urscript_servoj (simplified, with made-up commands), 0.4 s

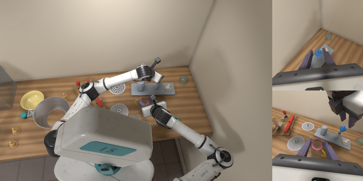R joints 79 35 -81 118 -129 57 43, 504 37 140, 52 56 -65, 73 -68 -1, 55. L joints 77 13 -60 78 -138 81 41, 686 31 184, 65 -15 -74, -22 -98 0, 44. Torso joints 359. Base. Camera -54 -142 1139, 50 21 -84, 44 -90 3
right: servoj([1.3720, 0.6028, -1.4096, 2.0617, -2.2429, 0.9959, 0.7571])
right: rq_move(145)
left: servoj([1.3487, 0.2265, -1.0519, 1.3533, -2.4056, 1.4153, 0.7182])
left: rq_move(168)
set_torso([0.359])
set_base([0.000, 0.000, 0.0000])

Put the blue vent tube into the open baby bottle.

right: rq_move(109)
left: servoj([1.3100, 0.2053, -1.0782, 1.2854, -2.4366, 1.3352, 0.7061])
set_base([0.000, 0.000, 0.0001])
